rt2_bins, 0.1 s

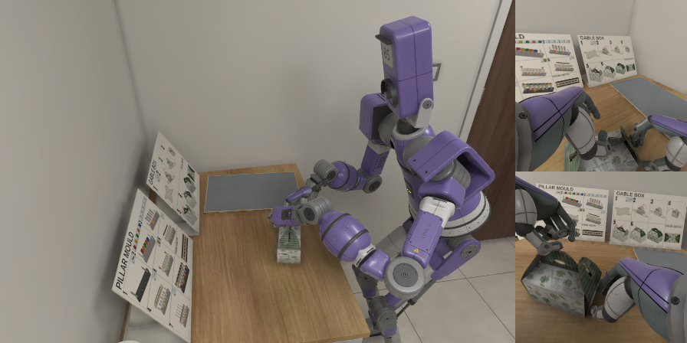R 430 -66 56, 12 46 -88, 97 -24 1, 26, tips 16 26 124, 21 67 126, 4 67 126, -13 68 122. L 489 7 130, -15 -56 -82, -97 26 0, 14, tips 17 -26 107, 17 -68 108, 6 -44 74, -10 -40 66. Base. Camera 683 949 948, -10 -84 -54, -99 13 -3

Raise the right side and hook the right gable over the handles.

0 129 130 129 128 128 128 185 128 128 128 128 128 128 128 128 128 128 128 128 128 128 128 128 128 128 215 128 128 128 128 128 128 128 128 128 128 128 128 128 128 128
